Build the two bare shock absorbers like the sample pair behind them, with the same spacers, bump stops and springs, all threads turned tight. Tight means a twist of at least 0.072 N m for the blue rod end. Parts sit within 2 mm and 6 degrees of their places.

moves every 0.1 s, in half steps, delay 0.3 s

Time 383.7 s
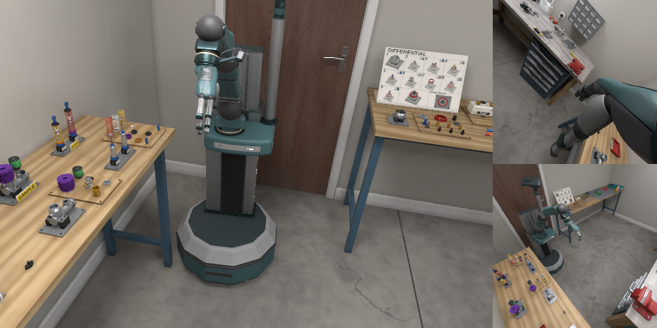C532 R479611477501600500491500400096t515488623i521606624m504606625e484603583

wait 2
B500500502
B500500503
B500500505
B500500507
B500500509
B500500509
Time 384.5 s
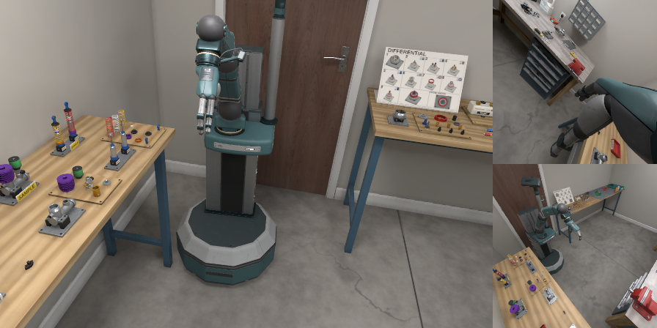C532 R480611477501600500492500400096t515488623i521606624m504606625e484603583

B500500510
B500500512
B500500513
B500500514
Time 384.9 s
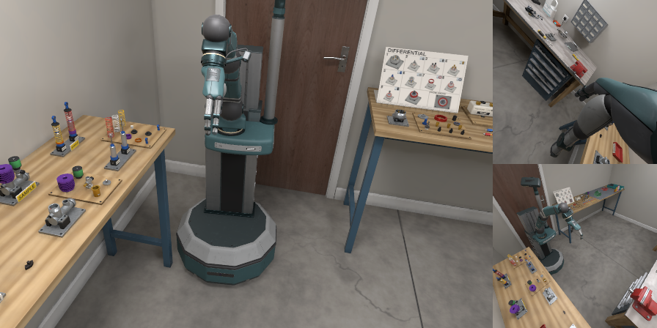C532 R484611477501600500494500400096t515488623i521606624m504606625e485603583

B500500515
B500500516
B500500516
B500500517
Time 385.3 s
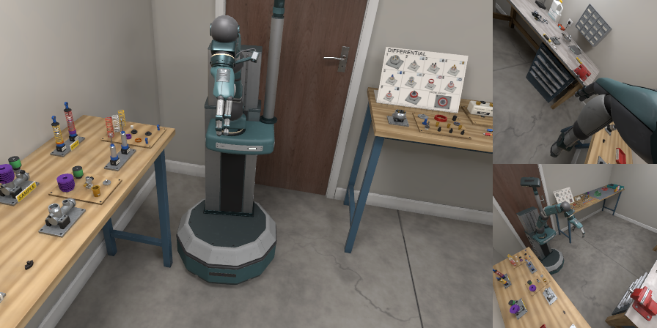C532 R491611477501600500498500400096t515488623i521606624m504606625e488603583

B500500517
B500500517
B500500517
B500500518
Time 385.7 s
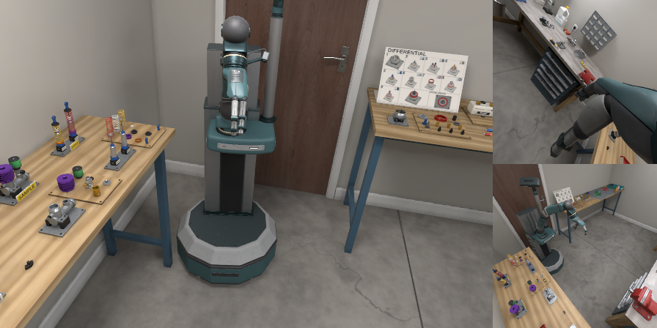C532 R500611477501600500503500400096t515488623i521606624m504606625e491603583

B500500517
B500500517
B500500516
B500500516
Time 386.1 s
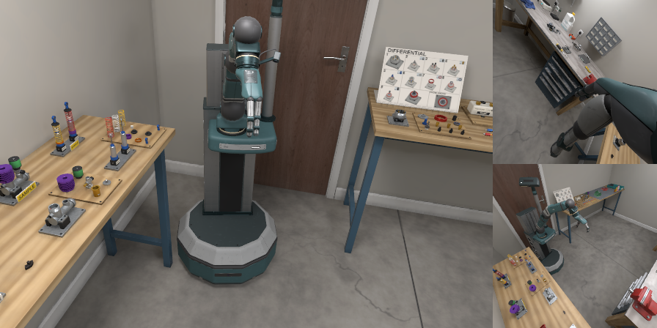C532 R509611478501600500509500400096t515488623i521606624m504606625e495603583

B500500515
B500500514
B500500513
B500500512
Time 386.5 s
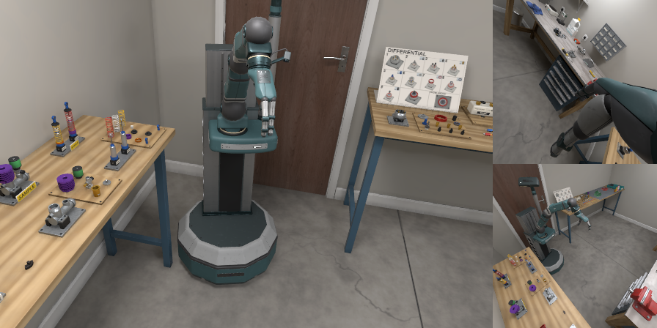C532 R517611479501600500513500401096t515488623i521606624m504606625e498603583

B500500510
B500500509
B500500508
B500500507
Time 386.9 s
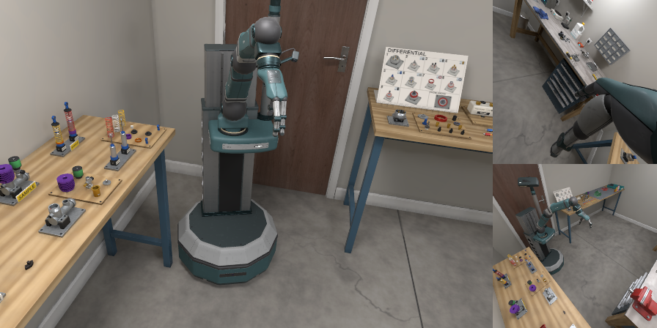C532 R524611480501600500517500402096t515488623i521606624m504606625e500603584

B500500505
hold
B500500501
hold
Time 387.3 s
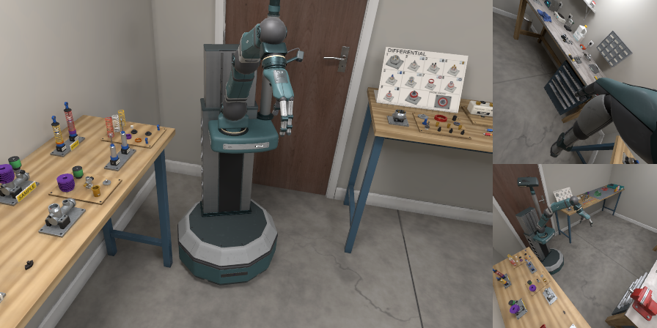C532 R528611481501600500520500402096t515488623i521606624m504606625e502603584

hold
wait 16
B496500499
B484500497
B469500493
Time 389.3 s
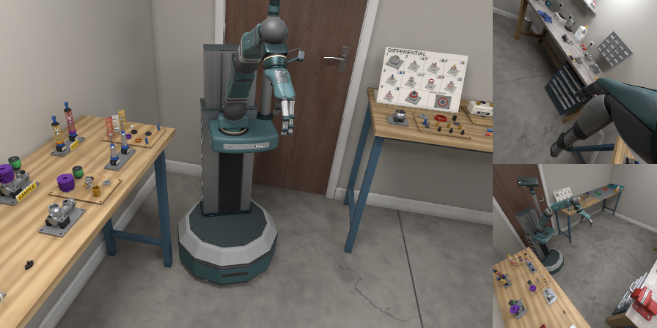C532 R528611481501600500520500402096t515488623i521606624m504606625e502603584

B456500490
B448501488
B447501488
B452500491
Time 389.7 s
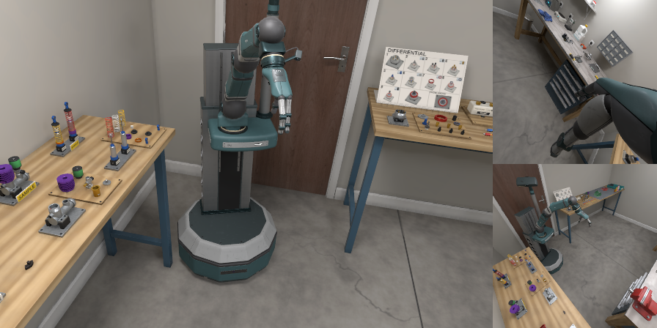C532 R525611487501600500519500402096t515488623i521606624m504606625e501603591

B463500494
B478500494
B491500500
B495500515
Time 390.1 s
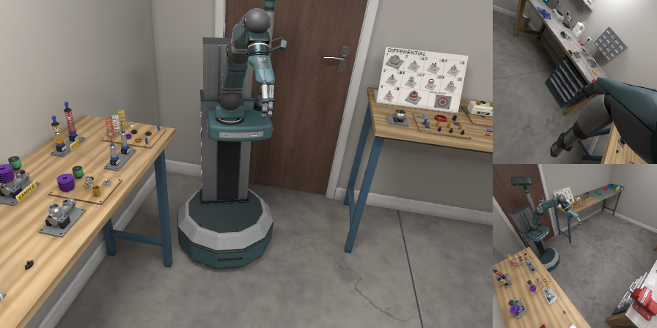C532 R516611509501600500516500401096t515488623i521606624m504606625e495603612

B490500533
R502496506 B484499550
R502496506 B480499559
B480499560
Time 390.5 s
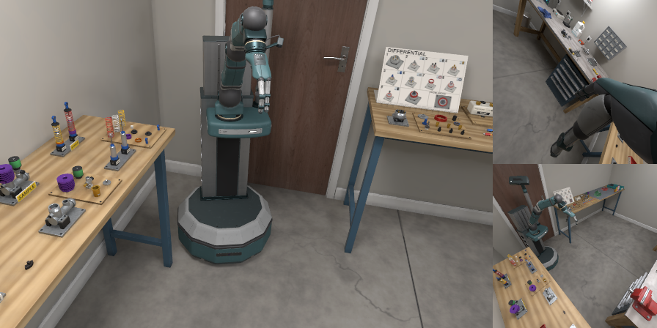C532 R516611515501600500516500401096t515488623i521606624m504606625e494603619

B482499555
B486499544
B491500526
R499502496 B498500510
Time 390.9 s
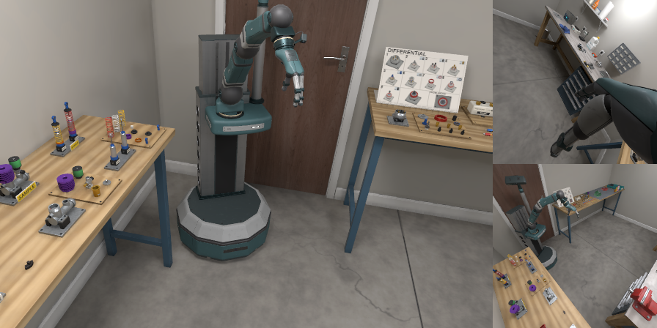C532 R542611531501600500532500405096t515488623i521606624m504606625e503603629

R496502495 B508500511
B519500524
R506502498 B529501540
R506502500 B538502553
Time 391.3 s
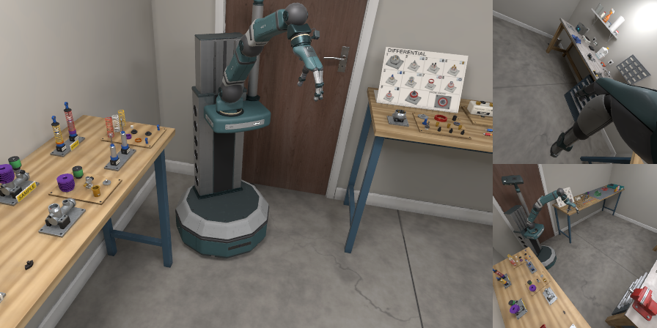C532 R554611541501600500541500409096t515488623i521606624m504606625e507603635

B545502562
B549503568
B551503572
B551503570
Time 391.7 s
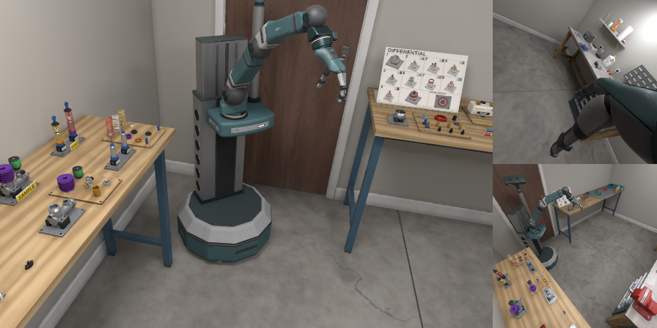C532 R577611540501600500551500414096t515488623i521606624m504606625e519603628

R501500502 B549503566
B543503560
B536502549
R496496501 B527501535
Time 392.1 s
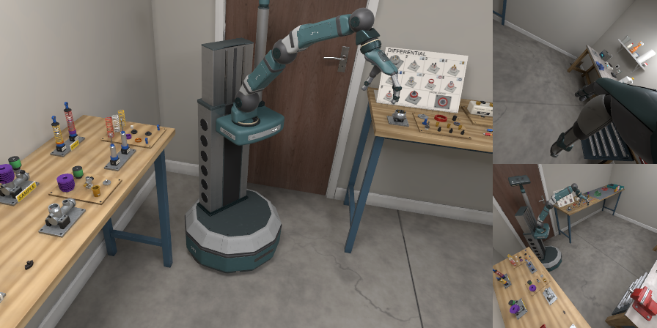C532 R618611544501600501568500427096t515488623i521606624m504606625e543603618

B517501522
R497498499
B502501497
B505501489
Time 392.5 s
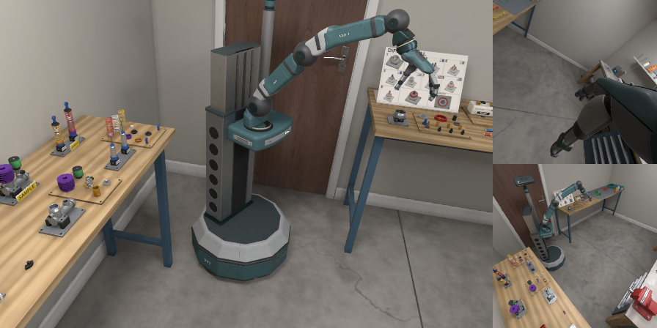C532 R648611553500600501578500438096t515488623i521606624m504606625e561603615

B511500482
B515500474
R499502496 B519500468
B523500462
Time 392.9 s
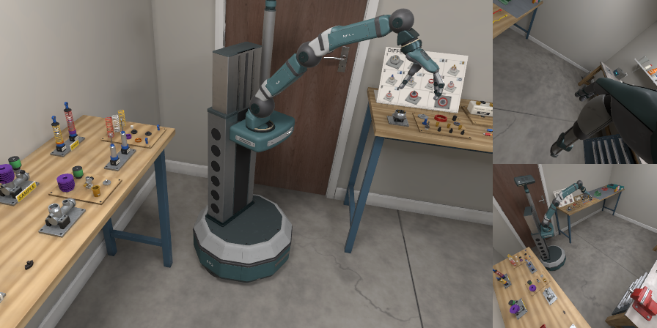C532 R649610552501600500579500438096t515488623i521606624m504606625e564603613

B527499455
R499500498 B530499448
B533499444
B536498439
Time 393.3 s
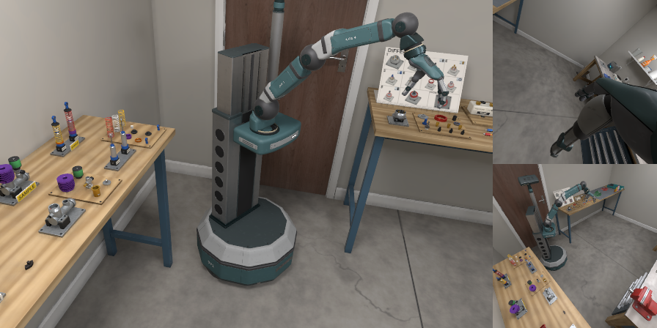C532 R646611535500600500573500432096t515488623i521606624m504606625e566603604

B540498433
B542497429
R499502498 B544497425
R497500499 B546497423
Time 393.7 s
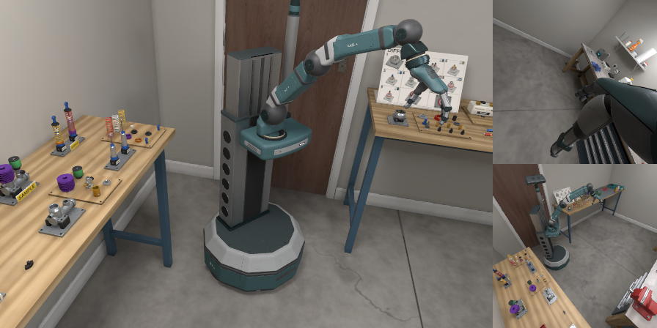C532 R635611505500600500561500421096t515488623i521606624m504606625e567603586

B548496421
B550496418
B551496418
B551496417
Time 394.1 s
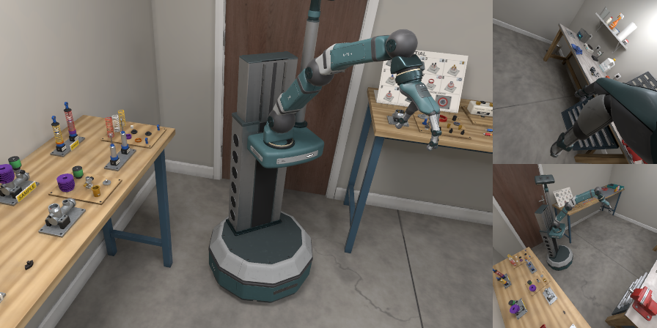C532 R614611468500600500542500409096t515488623i521606624m504606625e565603562

R498500501 B551495416
B551495417
B551495419
B550496421
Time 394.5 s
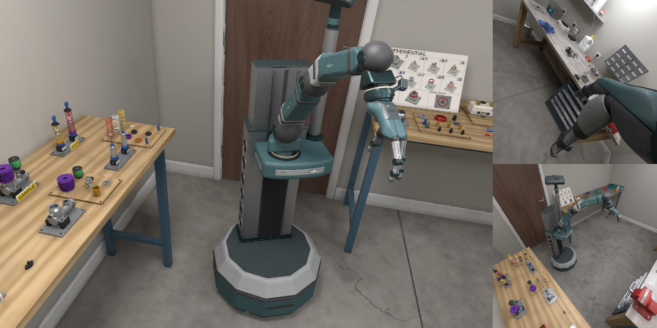C532 R579611432500600500518500402096t515488623i521606624m504606625e556603535

B549496423
B548496424
B546496427
B544496431
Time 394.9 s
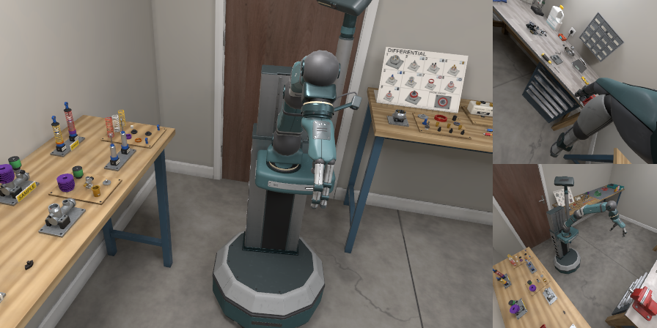C532 R537611406500600500492500400096t515488623i521606624m504606625e540603512

B541496435
B538497439
B535497445
B532497450
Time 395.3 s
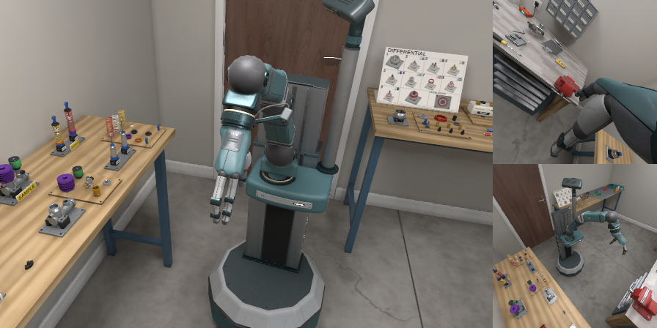C532 R493611393501600500469500405096t515488623i521606624m504606625e522603495

R500498500 B529498455
B526498462
R503500501 B522498468
B517498474
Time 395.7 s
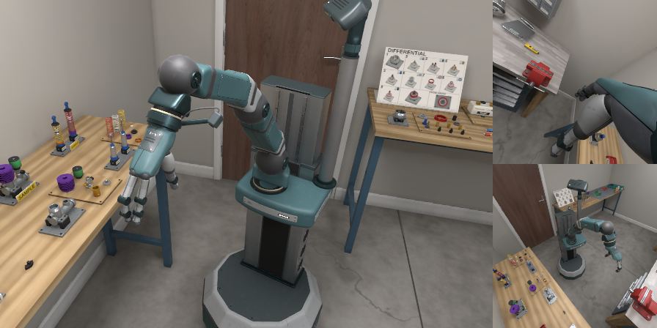C532 R458611390501600500452500412096t515488623i521606624m504606625e504603485

B513499481
R503498501 B509499486
R502500499 B505499491
hold
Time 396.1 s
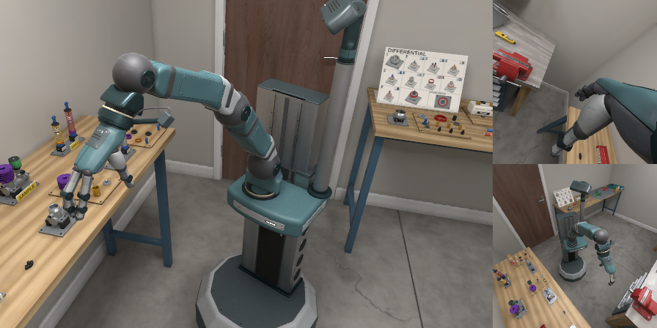C532 R436611390501600500443500418096t515488623i521606624m504606625e493603480

hold
hold
hold
hold
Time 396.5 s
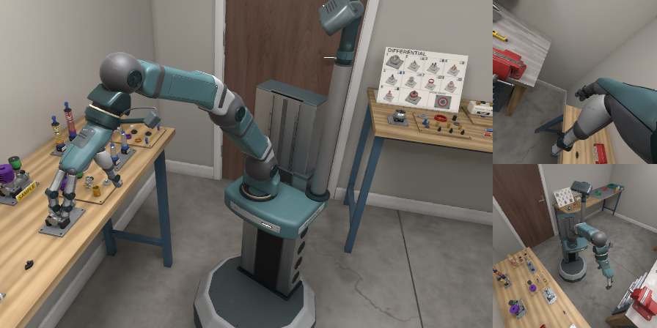C532 R432611390501600500441500419096t515488623i521606624m504606625e490603479

hold
hold
hold
hold
